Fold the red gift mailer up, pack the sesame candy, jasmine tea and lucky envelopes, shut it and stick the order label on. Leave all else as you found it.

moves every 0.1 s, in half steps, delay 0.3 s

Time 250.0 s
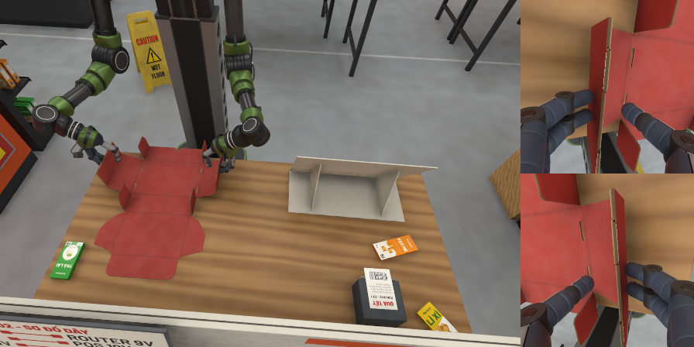C554 R368719423534594498406534506032t500478646i512526647m488527646e363669506 L468719416466594502406466506028t500523644i512478646m488478646e484669499

R585482504484498503500t500497502i500498501m500497501 L441466422474504510500t500500501i500500501m500500501
R606516509479498500500t500498501m500500501 L420494401469504517500t500490497i500508498m500508498
R611542512480498498500t500510497i500493498m500493498 L416518395467506519500t500498500i500501500m500501500
R610558518478500497500t500501500i500499500m500499500 L417532392466506521500t500492497i500507498m500506498
R609562520478500497500t500495502i500501501m500500501 L424540390464506522500t500505503i500496502m500497502
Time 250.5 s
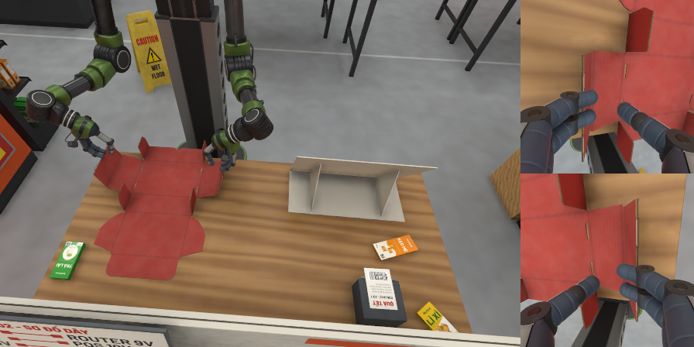C554 R370710423529596493404529504020t500482645i512519646m488520646e364669508 L467709408467594494406468510020t500519645i512482646m488481646e485668495

R610562523478500497500 L433540388460506525500t500505502
R613556519478500497500 L431536394458504526500
R618550519478500495500 L418530407460502525500
R618548519478500495500 L421520431467500519500
R617548521478500495500 L443512461
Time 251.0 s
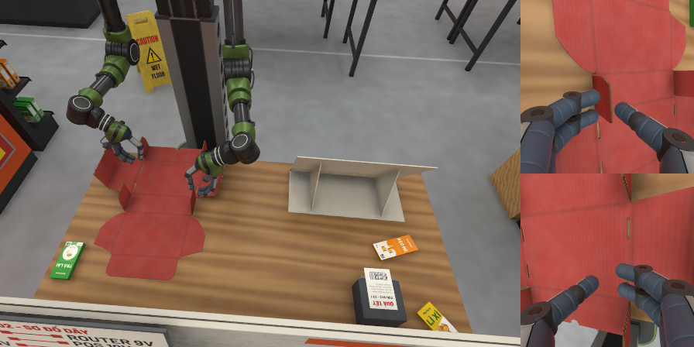C554 R395722426530593478405530499019t500481646i512518647m488518647e370671524 L451716383451583472413457525018t500518645i512483647m488483647e484663479

R596540520482500496500 L471504485488500505500
R562526516486500498500
hold
hold
hold
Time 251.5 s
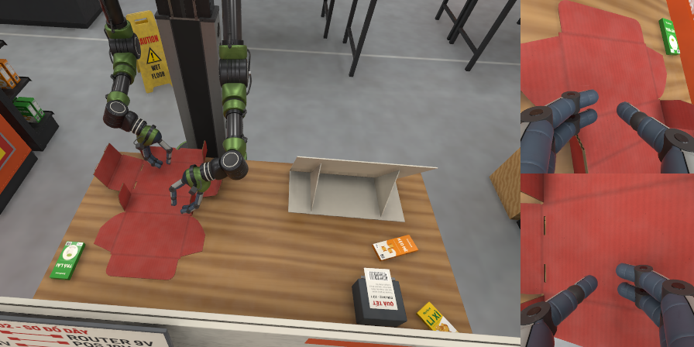C554 R416731429532589467405532495020t500481646i512518647m488518647e370671531 L440718374445574461417454532019t500519645i512482647m488482647e482660473

hold
hold
hold
hold
hold
hold
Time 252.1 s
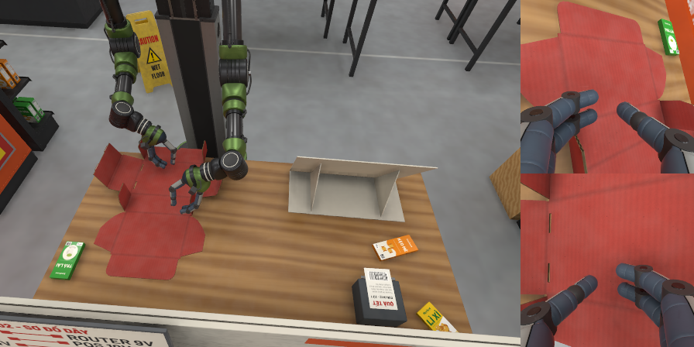C554 R417731430532588465405532494020t500481646i512518647m488518647e369671532 L440718374445574461417454532019t500519645i512482647m488482647e482660472

R500518500 L501520503
R501536498 L501540503
R501546498 L501554503
R500544500 L501554504
R499530502 L502538520
L504518535
R503516505m500507504 L504498539501502504500
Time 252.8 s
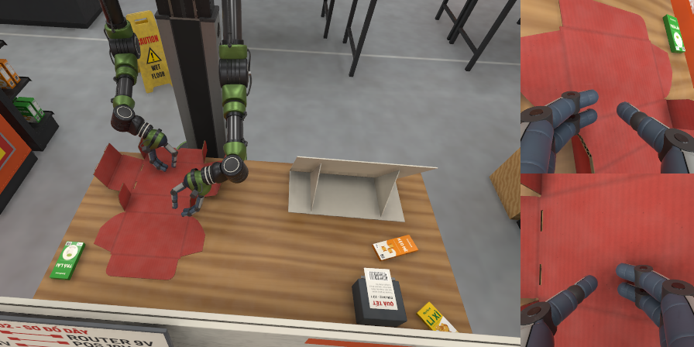C554 R417737429532588465405532494018t500481646i512518647m488515645e370671530 L440726374444573461417454532019t500519645i512482647m488482647e483658469

Rm500510506 L506482533502504507500
Rm500513507 L506474527501506511500
Rm500515507 L504472527503506511500
Rm500517508 L505470531502506513500m500502499
Rm500519508 L505468537501508515500
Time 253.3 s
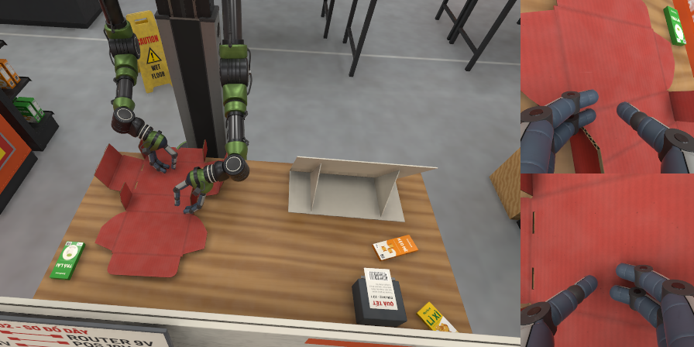C554 R417738429532588465405532494015t500481646i512518647m488509642e370671529 L441726379442572462419452533021t500519645i512482647m488480647e483660474

Rm500521508 L506468546503510518500m500504499
Rm500524509 L508468555502512520500m500505498
Rm500526509 L508472559504512520500m500506498
Rm500528509 L508478566504512520500m500506498
Rm500530509 L507492571505510516500
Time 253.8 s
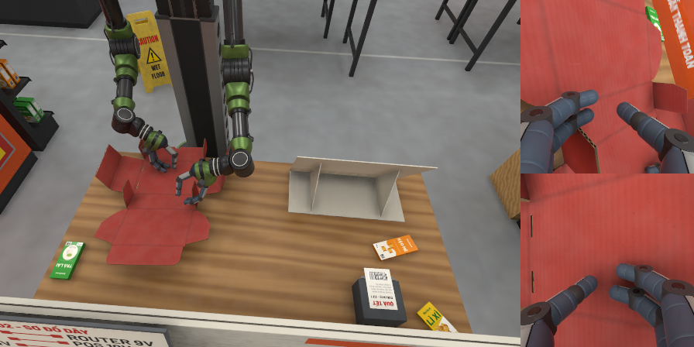C554 R417738429532588466405532494015t500481646i512518647m488509642e370671530 L442720385434566465425445537021t500519645i512482647m488479647e484662478

Rm500532509 L506500573504506514500
Rm500534509 L505510571m500497501
Rm500536508 L504516566m500493503
Rm500537508 L501522557m500489504
Rm500537507 L499526548m500485505
